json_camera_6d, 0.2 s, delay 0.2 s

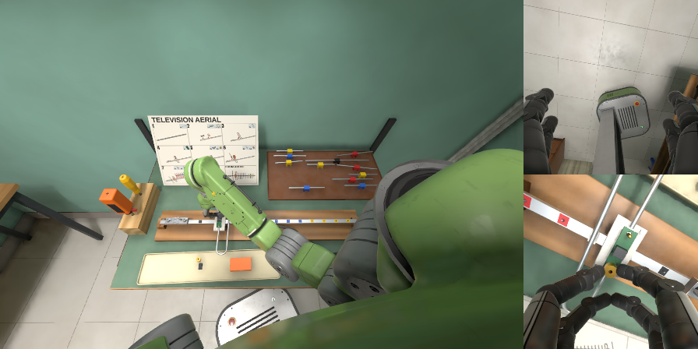R -164 126 757, -3 52 85, -87 40 -28, 11, tips 18 -14 146, 18 14 146, -18 6 143, -18 -7 143. L -485 621 346, 0 57 82, -15 -81 57, 126, tips 18 74 147, 18 -74 147, -18 -74 147, -18 74 147. Base. Head -25 55. Camera 774, 0 -57 -82
{"right": {"position": [-0.164, 0.126, 0.757], "rotation": [0.486, 0.754, -0.442, -0.873, 0.401, -0.276], "gripper": 0.011, "thumb": [0.018, -0.014, 0.146], "index": [0.018, 0.014, 0.146], "middle": [-0.018, 0.006, 0.143], "ring": [-0.018, -0.007, 0.143]}, "left": {"position": [-0.485, 0.621, 0.346], "rotation": [-0.989, 0.121, -0.089, -0.150, -0.810, 0.567], "gripper": 0.126, "thumb": [0.018, 0.074, 0.147], "index": [0.018, -0.074, 0.147], "middle": [-0.018, -0.074, 0.147], "ring": [-0.018, 0.074, 0.147]}, "base": [0.000, 0.000, 0.000], "head": [-0.436, 0.961]}

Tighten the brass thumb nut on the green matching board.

{"right": {"position": [-0.149, 0.124, 0.757], "rotation": [-0.417, 0.784, -0.461, -0.909, -0.344, 0.236], "gripper": 0.000, "thumb": [0.018, -0.005, 0.143], "index": [0.018, 0.002, 0.141], "middle": [-0.018, 0.001, 0.141], "ring": [-0.018, -0.001, 0.141]}, "left": {"position": [-0.485, 0.621, 0.346], "rotation": [-0.989, 0.121, -0.090, -0.150, -0.810, 0.567], "gripper": 0.126, "thumb": [0.018, 0.074, 0.147], "index": [0.018, -0.074, 0.147], "middle": [-0.018, -0.074, 0.147], "ring": [-0.018, 0.074, 0.147]}, "base": [0.000, 0.000, 0.000], "head": [-0.436, 0.961]}
